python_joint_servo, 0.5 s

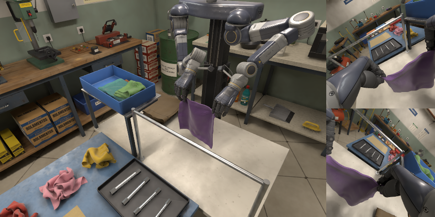R joints -53 41 -3 81 -31 -92 43, 460 165 279, 10 1 -99, 99 6 10, 0, tips 12 40 124, 22 52 126, 2 51 126, -12 47 121, -28 49 109. L joints 88 104 -118 112 71 -16 45, 448 350 278, 12 -20 -97, -99 -6 -11, 0, tips 10 -40 125, 22 -49 125, 1 -53 127, -12 -47 121, -27 -49 109. Torso joints 697. Base. Camera 1131 719 845, -55 -60 -58, -71 70 -5
right.servo_j([-0.926, 0.716, -0.049, 1.411, -0.534, -1.602, 0.744])
right.gripper.move(0.000)
right.move_thumb(0.012, 0.040, 0.124)
right.move_index(0.022, 0.052, 0.126)
right.move_middle(0.002, 0.051, 0.126)
right.move_ring(-0.012, 0.047, 0.121)
right.move_little(-0.028, 0.049, 0.109)
left.servo_j([1.540, 1.813, -2.054, 1.949, 1.241, -0.288, 0.792])
left.gripper.move(0.000)
left.move_thumb(0.010, -0.040, 0.125)
left.move_index(0.022, -0.049, 0.125)
left.move_middle(0.001, -0.053, 0.127)
left.move_ring(-0.012, -0.047, 0.121)
left.move_little(-0.027, -0.049, 0.109)
torso.move(0.697)
base.move(0.000, 0.000, 0.000)

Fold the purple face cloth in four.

right.servo_j([-0.926, 0.716, -0.049, 1.412, -0.534, -1.602, 0.743])
right.move_thumb(0.021, 0.081, 0.101)
right.move_index(0.019, 0.027, 0.114)
right.move_middle(0.005, 0.037, 0.119)
left.servo_j([1.540, 1.814, -2.054, 1.949, 1.243, -0.286, 0.789])
left.move_thumb(0.020, -0.082, 0.101)
left.move_index(0.018, -0.026, 0.113)
left.move_middle(0.005, -0.039, 0.119)
left.move_ring(-0.012, -0.047, 0.122)
